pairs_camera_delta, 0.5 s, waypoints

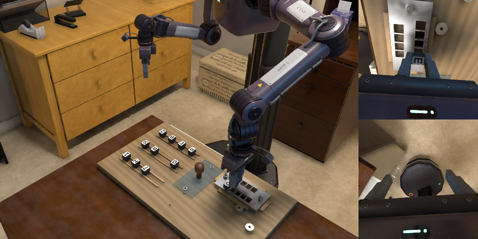R -146 -228 1582, -1 80 60, -1 -60 80, 110. L 177 191 1107, -1 80 60, -69 43 -59, 25. Base. Camera 1656, 1 -80 -60

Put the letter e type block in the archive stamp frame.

R: position x=+0 y=+0 z=+0 rotation rx=+0.0 ry=-0.6 rz=-0.6 | L: position x=-1 y=+8 z=+6 rotation rx=+0.2 ry=+0.2 rz=-0.3 grip=-5 | base forward=+0 left=+1 turn_left=+0.0
